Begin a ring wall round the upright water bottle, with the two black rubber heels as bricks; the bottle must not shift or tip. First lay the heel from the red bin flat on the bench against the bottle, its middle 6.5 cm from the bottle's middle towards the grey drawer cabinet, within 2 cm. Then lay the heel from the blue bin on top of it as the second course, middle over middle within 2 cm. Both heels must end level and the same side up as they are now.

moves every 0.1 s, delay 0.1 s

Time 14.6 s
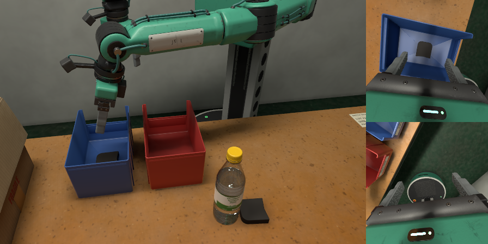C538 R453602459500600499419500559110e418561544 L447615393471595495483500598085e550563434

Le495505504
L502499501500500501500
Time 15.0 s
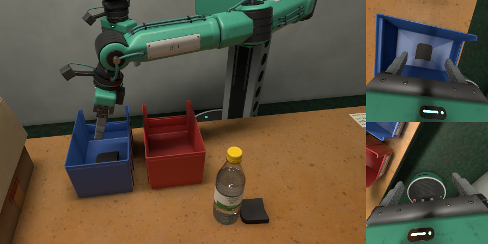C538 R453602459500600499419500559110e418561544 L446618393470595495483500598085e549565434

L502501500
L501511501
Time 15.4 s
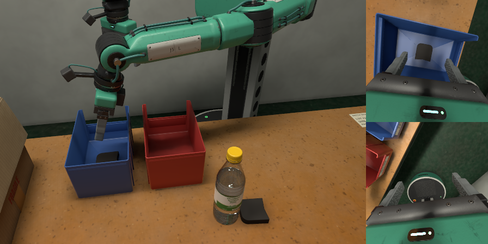C538 R453602459500600499419500559110e418561544 L446620393470595495483500598085e549566434

L501540502
L501541502
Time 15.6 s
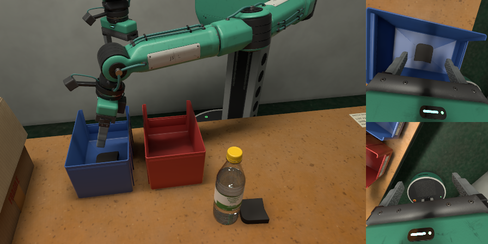C538 R453602459500600499419500559110e418561544 L446627393470595495483500598085e548570434

L501536502
L501530502e490519508
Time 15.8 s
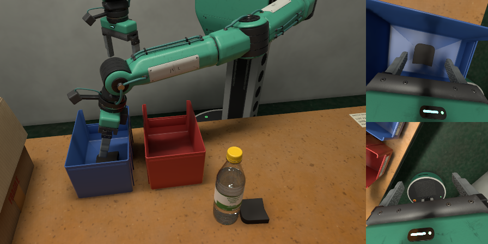C538 R453602459500600499419500559110e418561544 L446637393470595495483500598085e548575435

L502525501e490515508
L502520501
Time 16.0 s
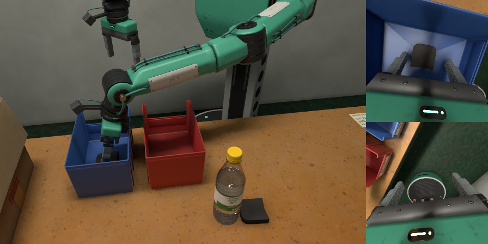C538 R453602459500600499419500559110e418561544 L446644393470595495483500599085e546579436

L502513501
L502507501
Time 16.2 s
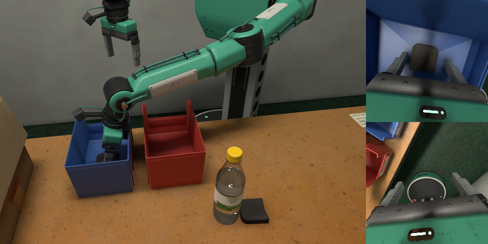C538 R453602459500600499419500559110e418561544 L446648393470595495483500598085e546581437

hold
hold
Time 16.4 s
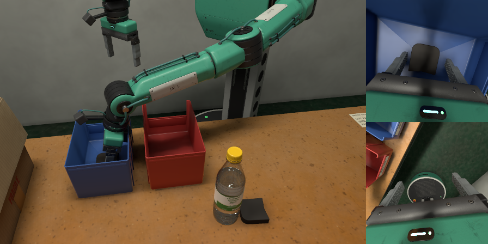C538 R453602459500600499419500559110e418561544 L446650393470595495483500598085e545582437

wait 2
L502499501
L503499501
hold
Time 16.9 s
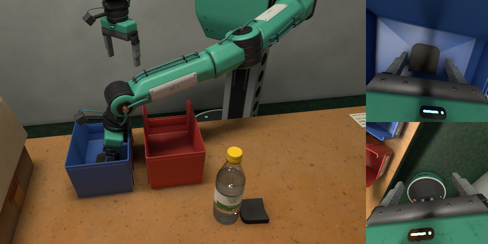C538 R453602459500600499419500559110e418561544 L446650393470595495483500599085e545582437

hold
hold
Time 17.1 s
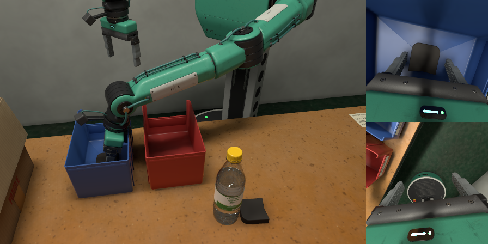C538 R453602459500600499419500559110e418561544 L446651393470595495483500598085e546582437

L502498501500500500460
L502498501500500500460
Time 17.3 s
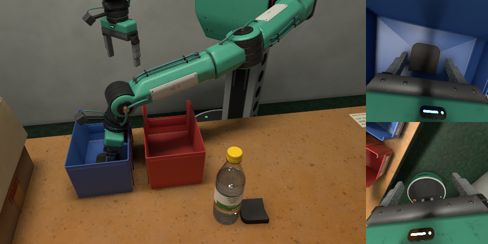C538 R453602459500600499419500559110e418561544 L446650393470595495483500598085e546582437

L502499502500500500460
L502499502500500500471
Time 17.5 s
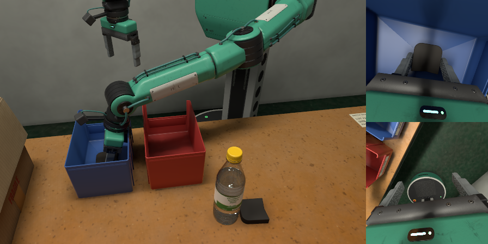C538 R453602459500600499419500559110e418561544 L446650393470595495483500598060e546582437

hold
hold
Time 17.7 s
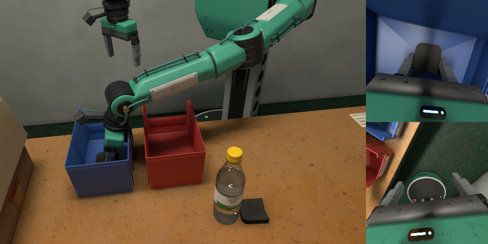C538 R453602459500600499419500559110e418561544 L446650393470595495483500598056e546582437

L502493501
L502481501
L502465499
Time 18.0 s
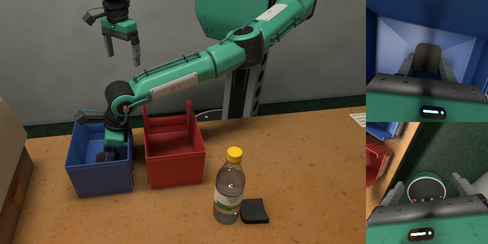C538 R453602459500600499419500559110e418561544 L446650393470595495483500598056e546582436

L503453497
L507446493e504473496
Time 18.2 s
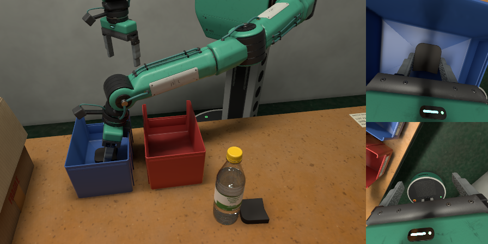C538 R453602459500600499419500559110e418561544 L446643393470595495483500598055e547579435

L512445491e507472495
L522449488e517473489
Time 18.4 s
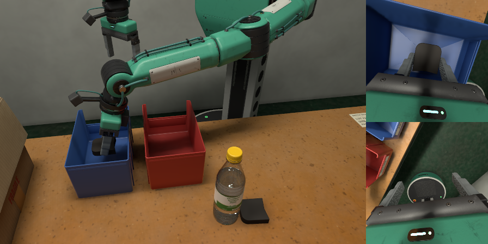C538 R453602459500600499419500559110e418561544 L447632391470595494483500598055e549573434

L533457487e530477482
L544468486500501500500e541482477
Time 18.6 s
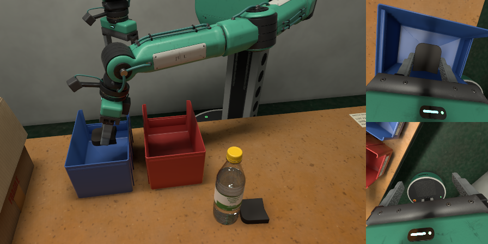C538 R453602459500600499419500559110e418561544 L451622389470595494483500598055e553566431

L551480489e549488476
L556490491500501500500e557491478
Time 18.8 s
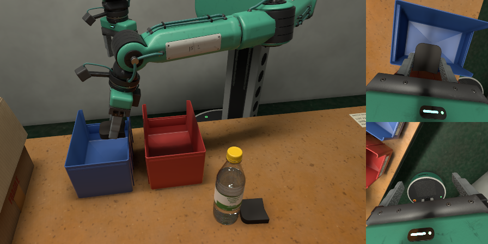C538 R453602459500600499419500559110e418561544 L459614386470595494483501599055e563561426

L558495493501502500500e556496481
L558497495501502500500e555498485
